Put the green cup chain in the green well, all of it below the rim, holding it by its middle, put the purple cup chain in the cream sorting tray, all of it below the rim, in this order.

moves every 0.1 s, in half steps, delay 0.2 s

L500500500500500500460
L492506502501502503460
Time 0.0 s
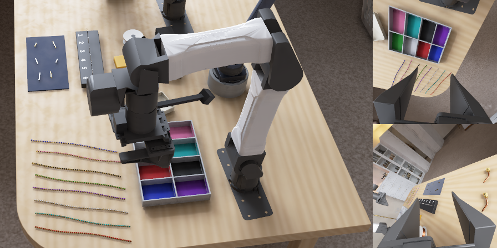C549 R454748594445528421440553560075 L511736438501600499528499404075

L477514501499504504460
L456530504499510509460
L437548510500516514476
L421558514499520519500
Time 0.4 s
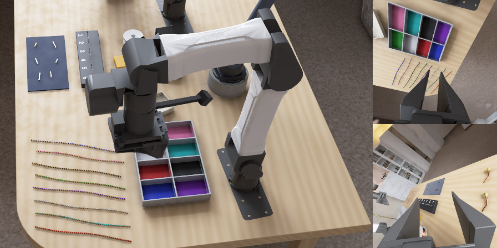C549 R454748594445528421440553560075 L507738438497600498526499403003

L406560513498522521500
L398562515498524521500
L399566516500524522500
L409566516500524522500
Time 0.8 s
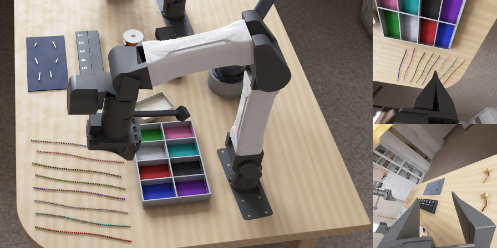C549 R454748594445528421440553560075 L490748439483598498514500401000

L419562515499524519500
L435552516500520514500
L451542515500516510500
L472530512501510506500
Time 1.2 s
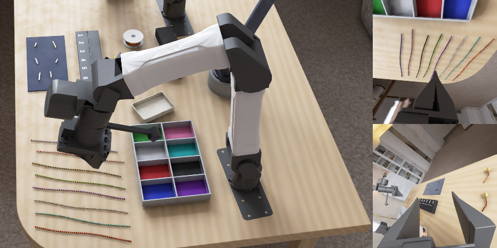C549 R454748594445528421440553560075 L474757441469595499501500400000

hold
hold
hold
L497526508501504498522
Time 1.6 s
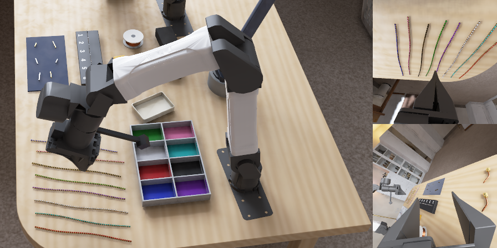C549 R454748594445528421440553560075 L470760442465594500498499400000

L494540508
L493556510500504500500
L490562510
L492558509500504500500
L493548507
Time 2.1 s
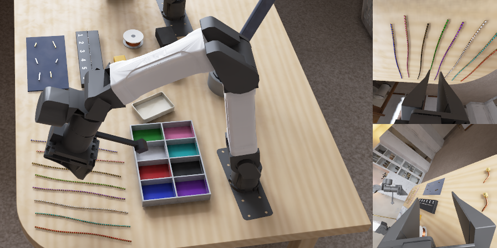C549 R454748594445528421440553560075 L469766442465594500497499400022

L495540507
L497536508
L502528508499502497500
hold
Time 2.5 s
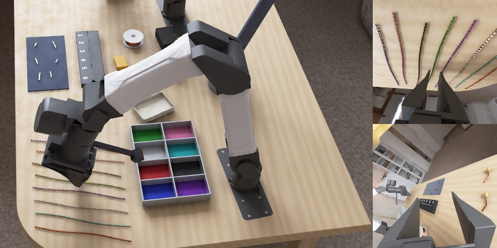C549 R454748594445528421440553560075 L467773443464593500497499400022

hold
L504518505501502498484
hold
hold
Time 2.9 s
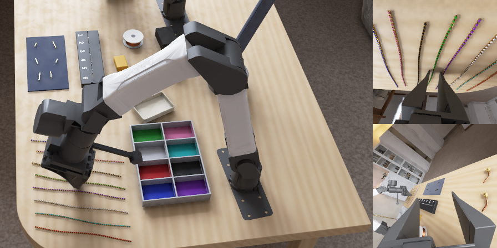C549 R454748594445528421440553560075 L467773443464593500496499400022

L507518505501502496500
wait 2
L507508505
L508494506
L508468506501506496500
L506436509501508496500
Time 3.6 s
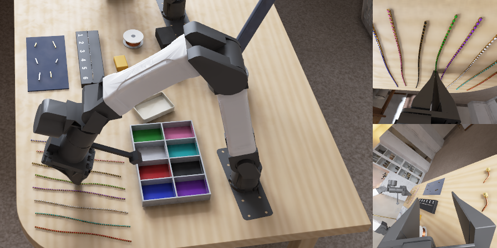C549 R454748594445528421440553560075 L467773443464593500496499400003

L499398509500510500500
L495372511499510504500
L502368518499510504500
L516382530501512503500
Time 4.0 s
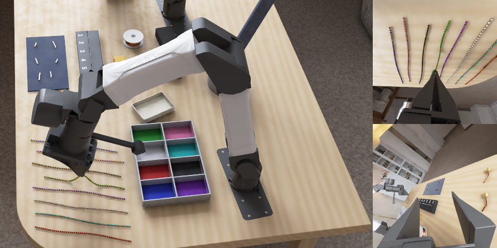C549 R454748594445528421440553560075 L468760444468595501492499400003

L537406545502514501500
L555428557500514500500
L572450576500512500500
L583470591500510500500
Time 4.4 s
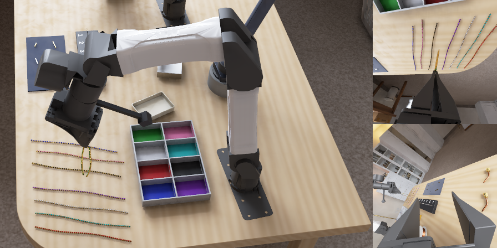C549 R454748594445528421440553560075 L474743451468595503485499401003

L594492596501508498500
L596506590499508497500
L586508576498506496500
L572504561497506498500
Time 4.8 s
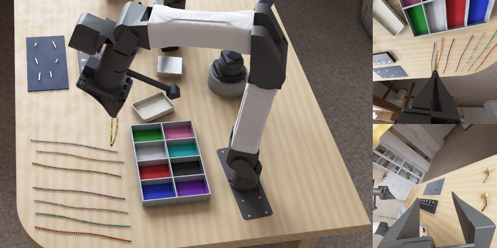C549 R454748594445528421440553560075 L488740468469595507479500402003

L551500542
L536498525497502501500
L522498510
hold
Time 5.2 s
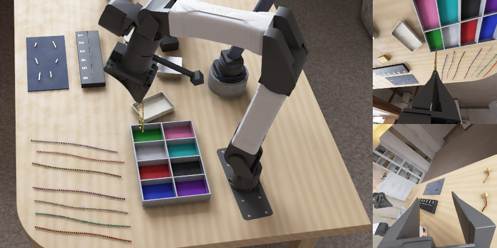C549 R454748594445528421440553560075 L498740478469595507475499403003

L508502498498500499500
hold
hold
hold
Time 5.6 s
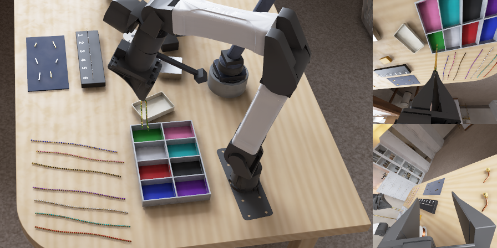C549 R454748594445528421440553560075 L499740479469595507475499403003

hold
hold
hold
hold
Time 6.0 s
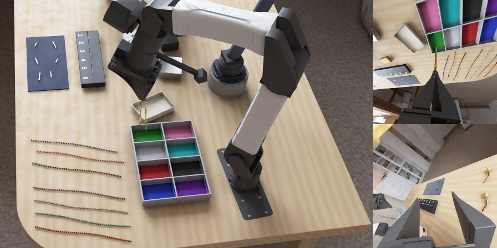C549 R454748594445528421440553560075 L499740479469595507475499403003

hold
hold
hold
hold
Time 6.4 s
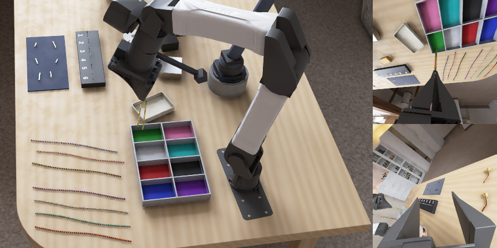C549 R454748594445528421440553560075 L499740479469595507475499403003

hold
hold
hold
hold
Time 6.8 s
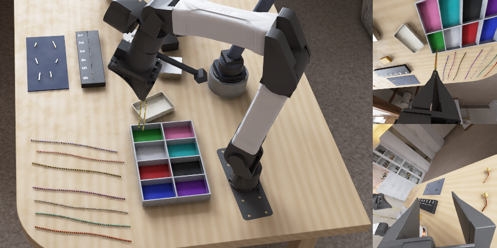C549 R454748594445528421440553560075 L499740479469595507475499403003

L504520498
L501540498
L500562500
L500572500
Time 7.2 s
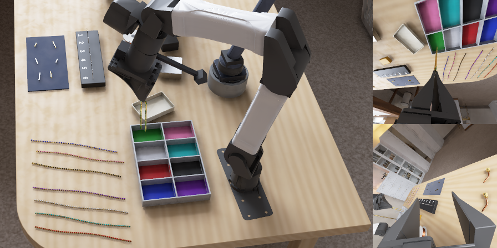C549 R454748594445528421440553560075 L499743478470595507475499403003

L507572500
L514568500
L522564500
L523560501
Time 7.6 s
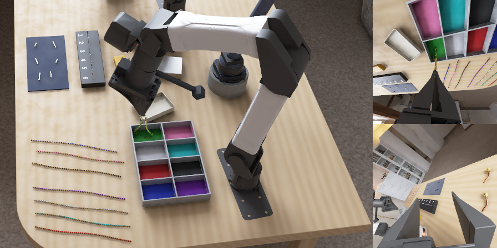C549 R454748594445528421440553560075 L500756479470595507475499403003

L522558500
L520554499
L517550500
L514542500
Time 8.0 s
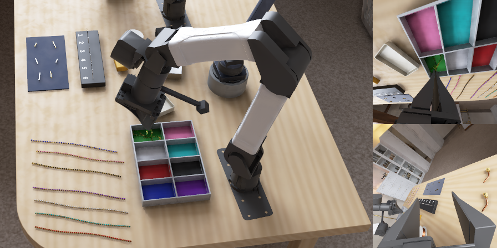C549 R454748594445528421440553560075 L504767479471595507475499403003

L507526500
L506514499
hold
hold
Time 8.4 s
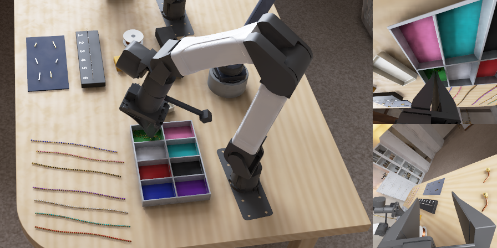C549 R454748594445528421440553560075 L505771479470595507475499403003

L504512498498498499512
hold
hold
L506512502501500498500
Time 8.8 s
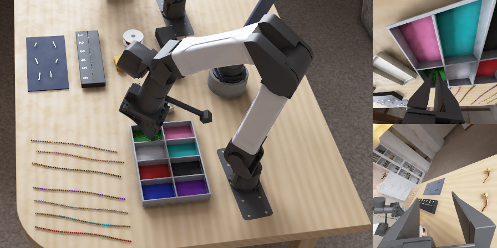C549 R454748594445528421440553560075 L505771479469595506475498403015

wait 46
L506498499
L502474494
L500450490
L490430490
L485436494
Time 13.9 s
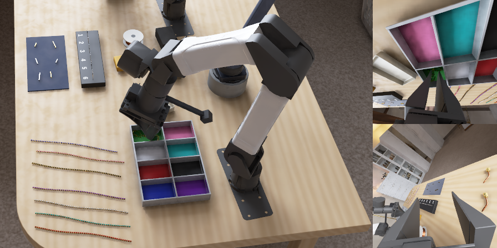C549 R454748594445528421440553560075 L506769478471595506475498403015

L488458499
hold
L497490501
hold
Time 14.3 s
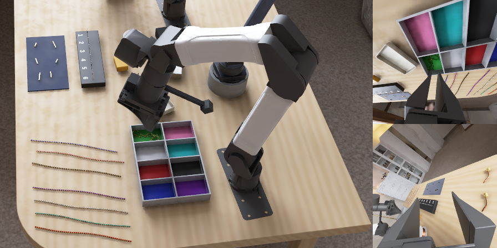C549 R454748594445528421440553560075 L504761476470595506476498403015

L491492496502500501485
L481492485503498502500
L464494464503494502500
L443498442502492504500
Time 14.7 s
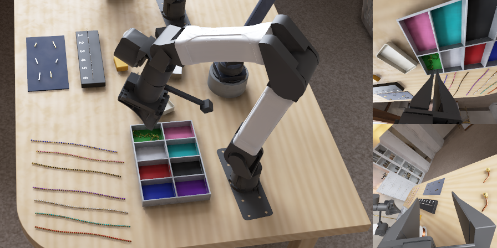C549 R454748594445528421440553560075 L503761475470595506476498403000

L424498427502490504500
L417498416502490504500
L416498411502488504500
L415498408501488506500
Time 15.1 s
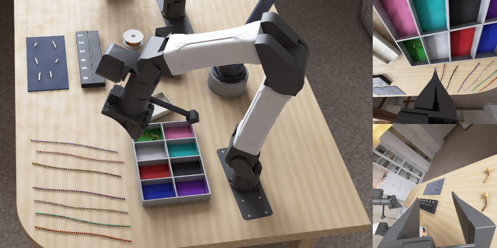C549 R454748594445528421440553560075 L492761462468595504483498402000

L417500409502488504500
L420504414502488504500
L433504428502490504500
L451502445501494503500
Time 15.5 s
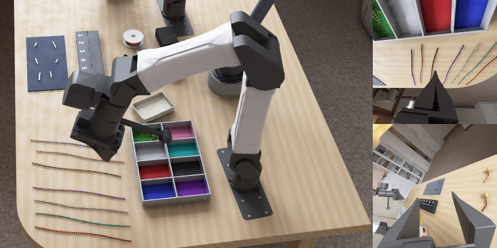C549 R454748594445528421440553560075 L478761445466594502491498400000

L468498466501496503500
L481498482
hold
hold
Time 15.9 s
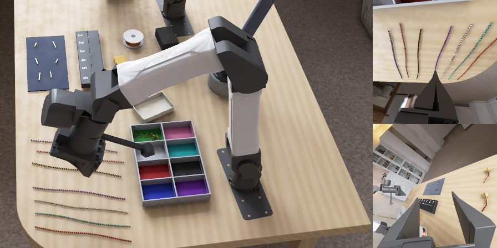C549 R454748594445528421440553560075 L472761438465594500494498400000

hold
L492514497503502499522
L488530497
L485544497500500500500
L488554499
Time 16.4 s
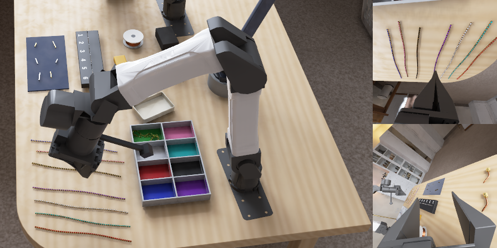C549 R454748594445528421440553560075 L471762438465594501494499400020

L494556498
L497552498
L496544499
L497538498
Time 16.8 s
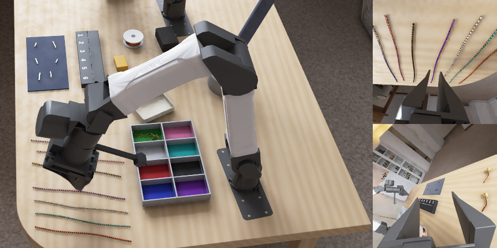C549 R454748594445528421440553560075 L469770437464593500494498400022

L500528500
hold
hold
L503518499501500498484
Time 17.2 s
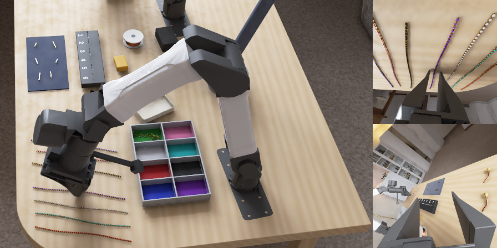C549 R454748594445528421440553560075 L467773437464593500494498400022

hold
hold
L504518501501500496500
hold
L506518499
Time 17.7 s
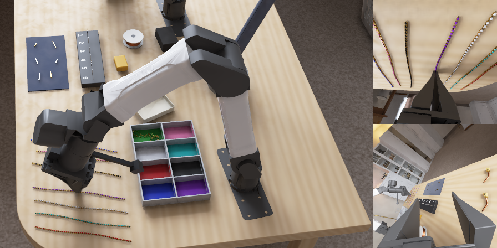C549 R454748594445528421440553560075 L467773437463593500494498400003

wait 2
L504508501
L504494501501502496500
L503470502501506496500
L499440502499508497500
L493404503500512500500
L494378505501514503500
L498372518501516506500
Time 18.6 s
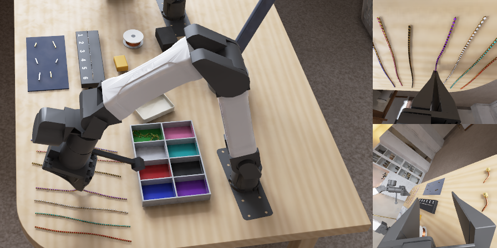C549 R454748594445528421440553560075 L469768438468595502491499400003

L509382533501518506500
L523402555501518503500
L538422572501516503500
L547444590499516502500
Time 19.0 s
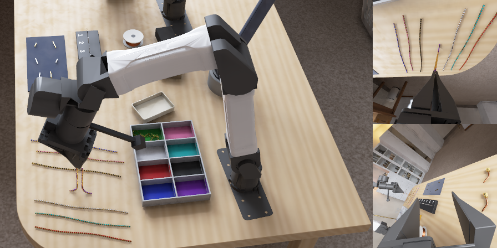C549 R454748594445528421440553560075 L469748441467594505482499402003

L554462602499514502500
L563478611500512500500
L571488612498510499500
L574494611498508499500
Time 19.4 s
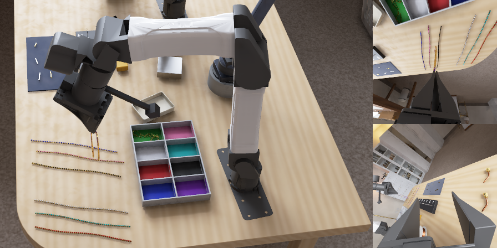C549 R454748594445528421440553560075 L477739458467594508472499404003

L573500610498508499500
L571502609498508499500
L566504606497510498500
L558504593498508499500
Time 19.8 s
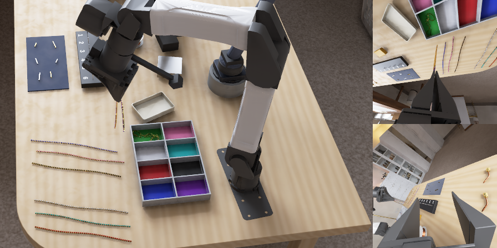C549 R454748594445528421440553560075 L489739480468594511466500406003

L549506574497506498500
L534508550497504498500
L523508533
L512502518
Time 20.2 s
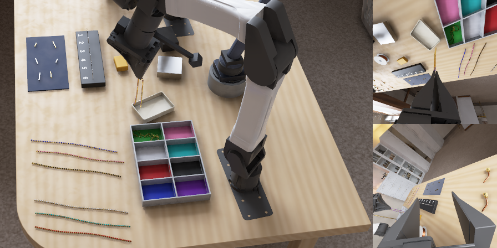C549 R454748594445528421440553560075 L498739496469594513461500408003

hold
hold
L499500502
hold
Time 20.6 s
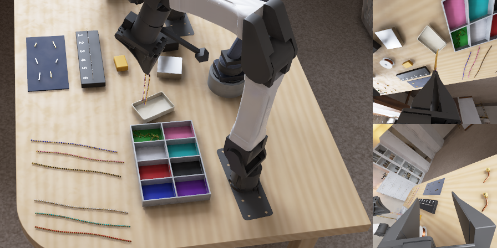C549 R454748594445528421440553560075 L500739499470594513460500408003

hold
hold
hold
hold
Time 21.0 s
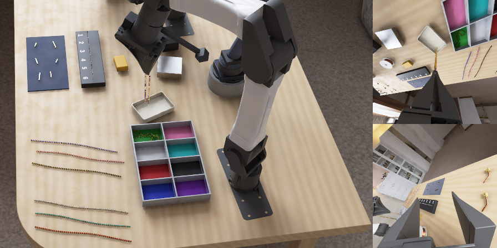C549 R454748594445528421440553560075 L500739499470594513460500408003

hold
hold
hold
hold
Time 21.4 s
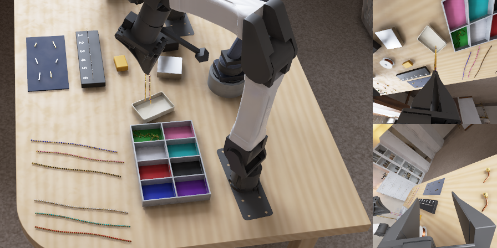C549 R454748594445528421440553560075 L500739499470594513460500408003

hold
hold
hold
hold
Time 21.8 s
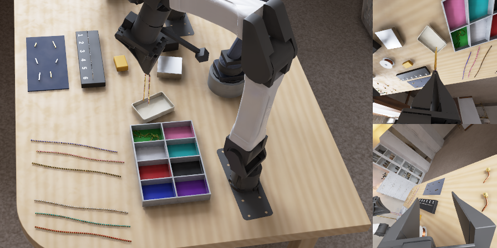C549 R454748594445528421440553560075 L500739499470594513460500408003

hold
L499516502
L497532501
L501558503
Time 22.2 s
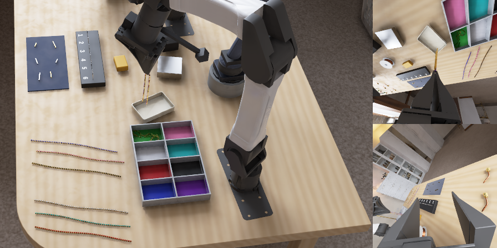C549 R454748594445528421440553560075 L500739499470594513460500408003

L506572502
L511574502
L514566505
L518560510
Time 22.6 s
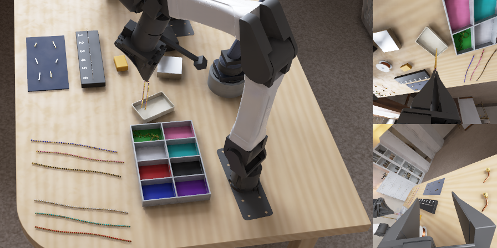C549 R454748594445528421440553560075 L501749500470594513460500408003

L522556510
L523556513
L521558512
L519560511
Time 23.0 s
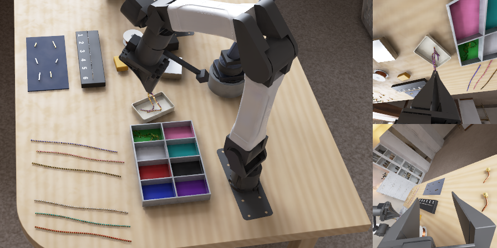C549 R454748594445528421440553560075 L504758502469594513460500408003

L520558509
L520554506
L517546507
L512532503
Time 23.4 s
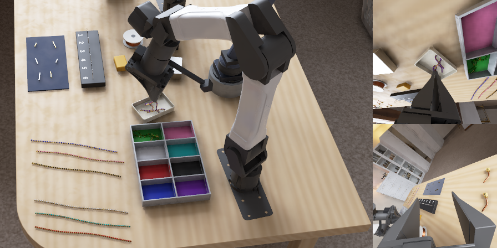C549 R454748594445528421440553560075 L507768504470594513460500408003

hold
L506514499498500499500
hold
L506516499498500499513
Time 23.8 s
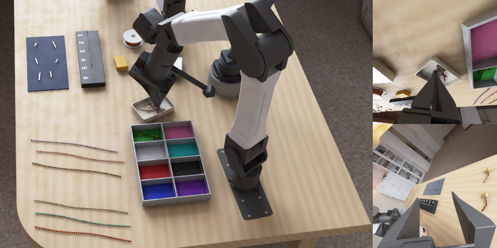C549 R454748594445528421440553560075 L508771505469594512460499408003

hold
hold
hold
L508512498
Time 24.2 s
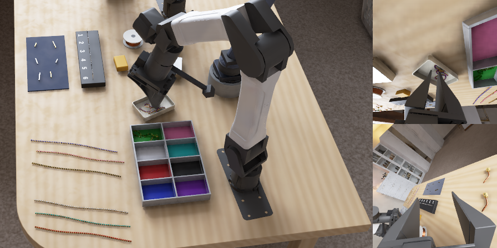C549 R454748594445528421440553560075 L508771505468594512460499408016

L509500497
L512484493
L516454487
L517424482
L516400477
L519398465
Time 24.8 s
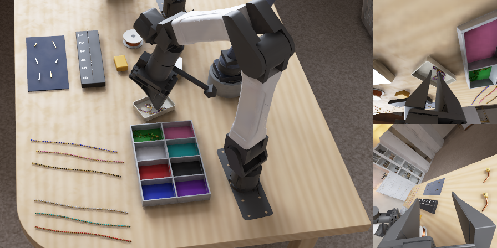C549 R454748594445528421440553560075 L510768502471595510460497408016

L524406454
L525418449
L520436460
L515454474
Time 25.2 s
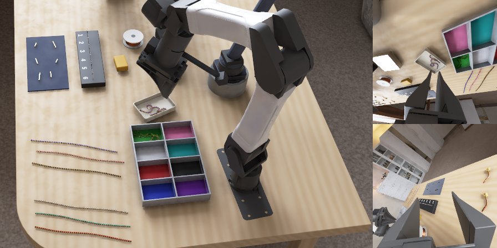C549 R454748594445528421440553560075 L514751496470595511460498408016

L509472487
hold
hold
hold
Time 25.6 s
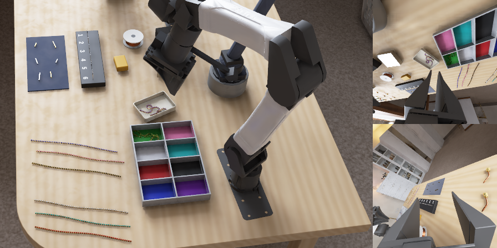C549 R454748594445528421440553560075 L517745491470595511461498408016

hold
hold
hold
hold
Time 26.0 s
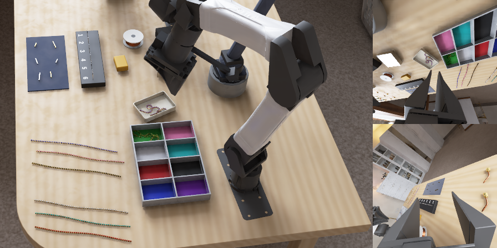C549 R454748594445528421440553560075 L517745491470595510461498408016

hold
hold
hold
hold
